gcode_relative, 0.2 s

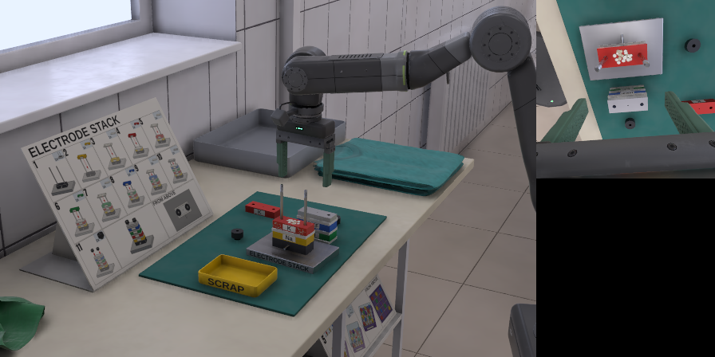R 606 -122 168, 0 0 -100, 91 -41 0, 94. Camera 446 1399 739, 14 -92 -35, -99 -15 0

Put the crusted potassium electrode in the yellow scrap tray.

G91 G1 X11.6 Y27.7 Z24.9
